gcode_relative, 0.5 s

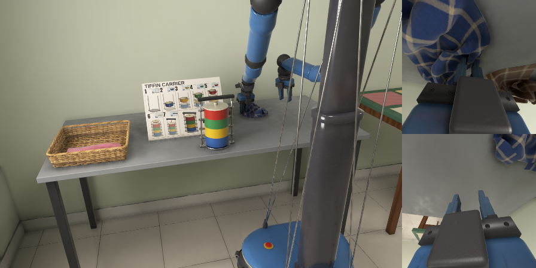R 524 -105 113, 9 -15 -98, 87 50 0, 44. L 642 107 16, 26 4 -96, -15 99 0, 16. Base. Camera -1115 692 715, 90 -16 -42, -19 -98 -4

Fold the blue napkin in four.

T2 G91 G1 X1.0 Y-7.0 Z0.0 A0.1 B0.0 C-0.1 S7.1
